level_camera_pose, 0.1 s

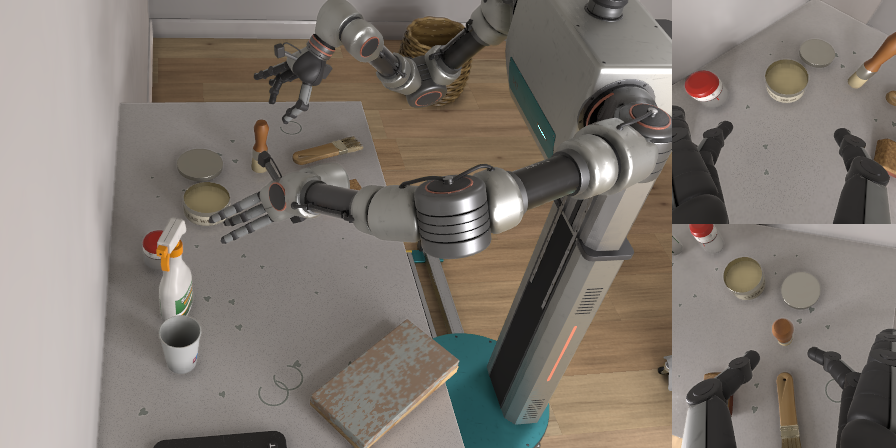R -16 1029 1424, -48 85 -24, -45 0 89, 55, tips 0 -38 145, 23 101 131, 0 35 147, -23 100 131. L -51 1072 1141, -53 71 47, 67 0 75, 119, tips 0 69 145, 23 -103 129, 0 -67 147, -23 -101 131. Base. Camera 1193, 7 69 72, 99 -10 0
R496757606452585476455500589055t500500500i500500500m500500500r500500500 L487768535447571547567500575119t500500500i500500500m500500500r500500500 B500500500

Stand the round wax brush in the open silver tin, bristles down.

R494760605452585476455500589050t500501500i500502498m500499500r500502498 L487768535447571547567500575120i500499500r500498498
